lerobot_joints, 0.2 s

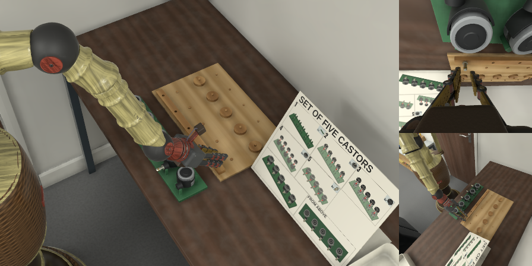R joints 8 21 58 77 -54 -27 -152, 724 5 68, 65 28 -71, -39 92 0, 25. Torso joints 266. Base. Camera 432 -1048 1491, 14 62 -77, 97 -23 -1
{"j1.pos": 8.2, "j2.pos": 21.1, "j3.pos": 58.0, "j4.pos": 76.9, "j5.pos": -54.0, "j6.pos": -27.2, "j7.pos": -152.5, "grip.pos": 19, "t1.pos": 266.0, "forward.pos": 0.0, "left.pos": 0.0, "turn_left.pos": 0.0}

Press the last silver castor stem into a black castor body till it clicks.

{"j1.pos": 7.9, "j2.pos": 21.8, "j3.pos": 59.2, "j4.pos": 75.5, "j5.pos": -52.4, "j6.pos": -27.1, "j7.pos": -154.2, "grip.pos": 19, "t1.pos": 265.9, "forward.pos": 0.0, "left.pos": 0.0, "turn_left.pos": 0.0}
